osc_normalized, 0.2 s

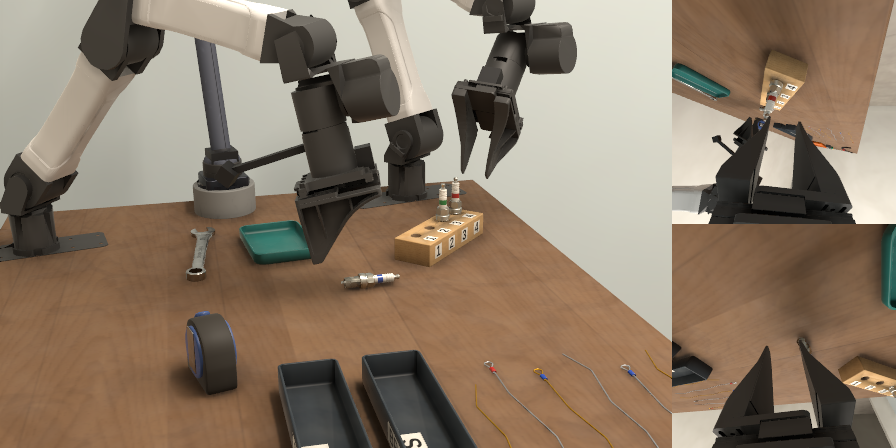R 397 15 861, 18 16 -97, -92 39 -10, 38. L 271 310 899, 41 -59 -70, 77 64 -9, 34. Camera 1345 -323 1234, -88 34 -32, 37 93 -3

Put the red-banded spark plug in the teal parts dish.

[-0.004, 0.207, -0.034, 0.006, -0.044, 0.199, -0.01, -0.085, 0.004, -0.008, -0.074, -0.130, -0.134, 0.09]
